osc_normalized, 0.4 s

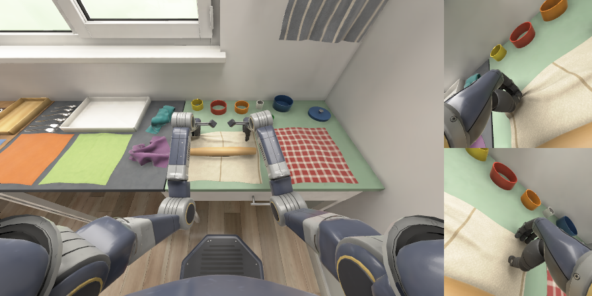R 623 -121 816, 4 0 -100, 100 0 4, 45, tips 14 17 124, 21 76 125, 3 77 125, -12 77 122, -28 79 109. L 617 122 815, 3 0 -100, -100 0 -3, 0, tips 15 -53 119, 17 -58 125, 4 -52 123, -12 -51 122, -27 -53 109. Base. Head 0 53. Camera 107 0 1379, 61 0 -80, 0 -100 0

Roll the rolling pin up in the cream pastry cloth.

[-0.001, -0.003, -0.013, 0.000, 0.000, 0.000, 0.14, 0.002, 0.018, 0.003, 0.000, -0.007, 0.000, 0.006, -0.007, 0.000, 0.000, -0.032, 0.000, 0.000, -0.032, 0.000, 0.000, 0.000, 0.000, 0.000, 0.000, 0.000, 0.99, 0.000, 0.000, 0.000, 0.000, 0.000, 0.000, 0.000, 0.000, 0.000, 0.000, 0.000, 0.000, 0.000, 0.000, 0.000, 0.000, 0.000, 0.000, 0.000, 0.000]
